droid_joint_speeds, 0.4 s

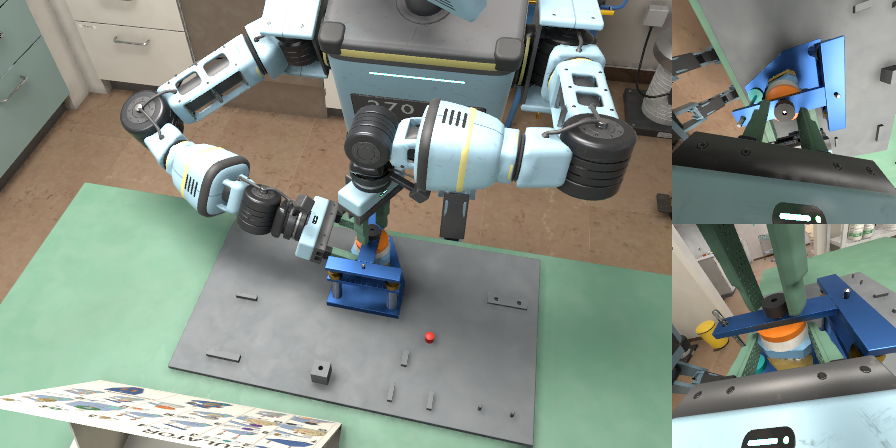R joints 85 54 -81 120 -49 27 -67, 401 -39 986, 0 96 -27, 100 0 0, 64. L joints 125 9 -90 101 -79 90 -28, 402 -32 1039, 2 0 -100, 87 -50 1, 39. Torso joints 440. Base. Camera 1042 96 1843, -61 -18 -77, -23 97 -5

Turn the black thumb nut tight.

[0.00, 0.00, 0.00, 0.00, 0.00, 0.00, 0.00, 0.48, 0.10, 0.01, -0.11, 0.01, 0.08, -0.12, 2.20, 0.64, 0.000, 0.000, 0.000, 0.000]
